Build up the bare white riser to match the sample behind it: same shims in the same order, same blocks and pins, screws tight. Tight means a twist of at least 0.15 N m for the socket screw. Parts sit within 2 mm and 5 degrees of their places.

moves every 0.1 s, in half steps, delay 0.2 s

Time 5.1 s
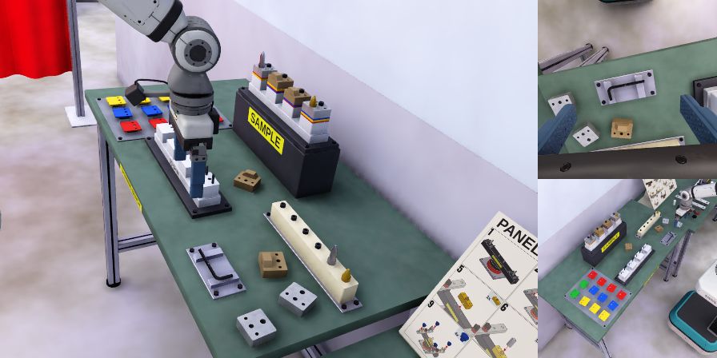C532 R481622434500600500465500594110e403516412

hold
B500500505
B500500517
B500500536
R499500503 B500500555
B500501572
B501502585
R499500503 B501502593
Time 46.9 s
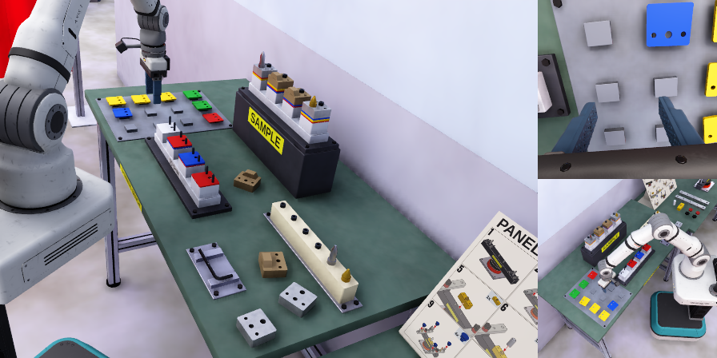C532 R435659593500600500455500589065e419540524

R452538594503500501500
R464538573
R478536546
R489528523
R497516508
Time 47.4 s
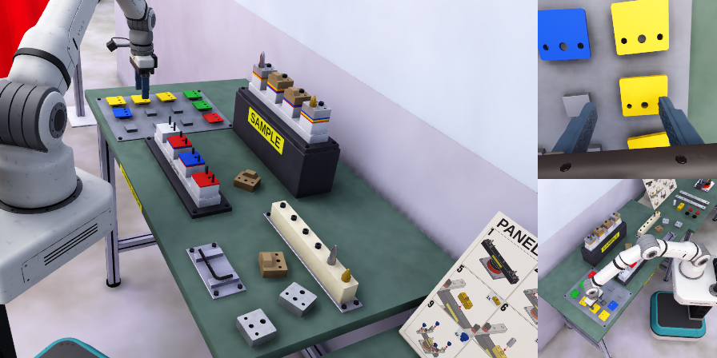C532 R422668619500600499456501590065e413560541

R501506502
hold
hold
R500508500
R500514500500502500460
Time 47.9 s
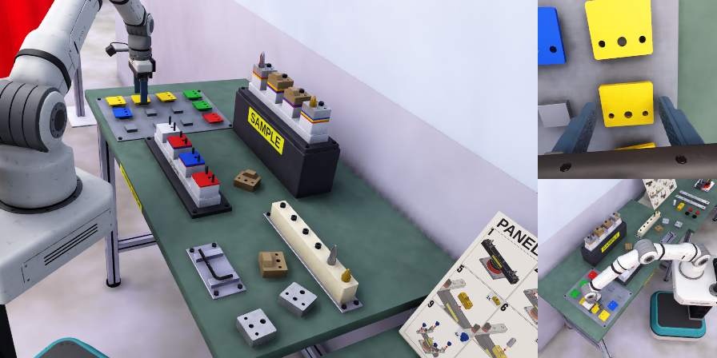C532 R421673622500600500456500590065e412565543

R501512502500502500460
R501504502500500500460
R500498500500500500460
R499498498500500500490
R499498498500500500490
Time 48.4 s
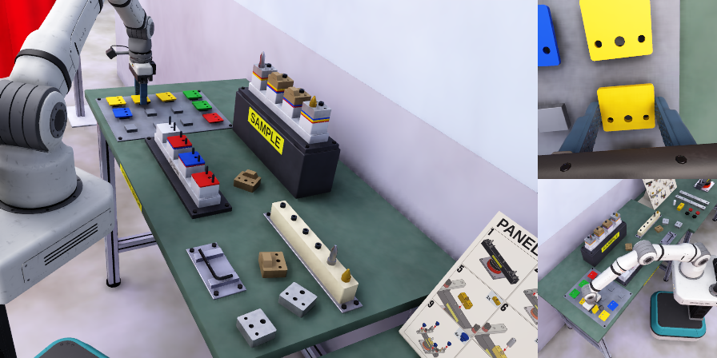C532 R421675622500600500456500590056e412566544

R500496500500500500490
R502482499
R504468494
R511456477
R521454457
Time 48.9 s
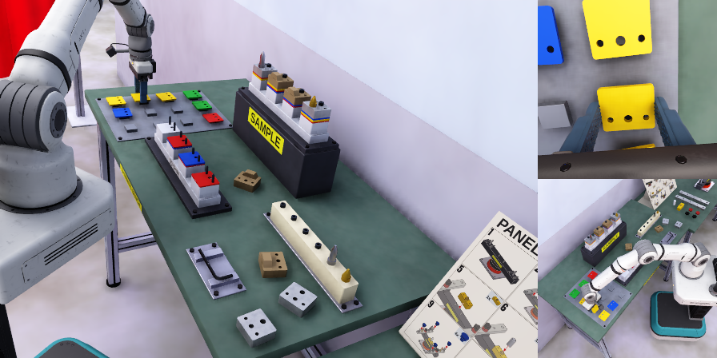C532 R421672622500600500456500590055e412565544

R535460430500498500500
R545466410
R549468399
R552470395
R551470394
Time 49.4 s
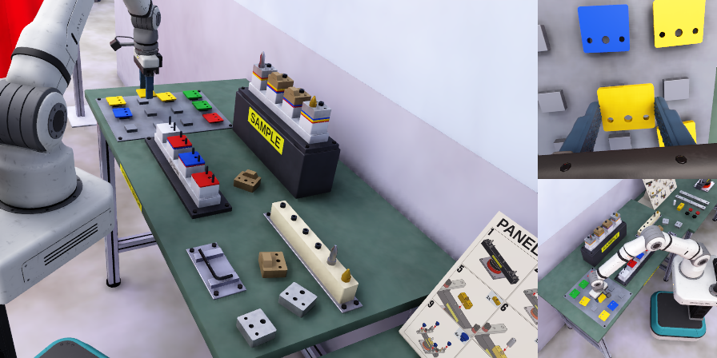C532 R429662605500600501456499590055e416550533

R551470394498498501500
R552470395
R554474395
R553478397
R547486404
